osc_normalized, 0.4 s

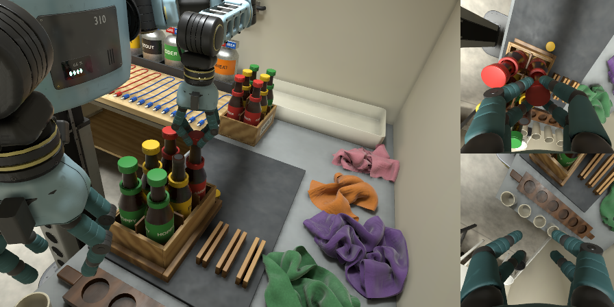R 430 -350 311, 0 0 -100, 81 59 0, 43, tips 18 -30 131, 19 29 131, -19 29 131, -19 -29 131. L 389 14 255, 0 0 -100, 93 37 0, 7, tips 21 10 129, 19 -13 130, -19 -11 129, -19 13 130. Base. Camera 651 -456 608, -28 76 -59, 90 42 11

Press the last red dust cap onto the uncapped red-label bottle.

[0.000, 0.000, 0.000, 0.000, 0.000, 0.000, 0.24, 0.000, 0.000, 0.000, 0.000, 0.000, 0.000, 0.000, 0.000, 0.000, 0.000, 0.000, 0.000, 0.001, -0.002, -0.024, 0.000, 0.000, 0.000, 1.00, 0.000, 0.000, 0.000, 0.000, 0.000, 0.000, 0.000, 0.000, 0.000, 0.000, 0.000, 0.000, 0.000, 0.000, 0.000]
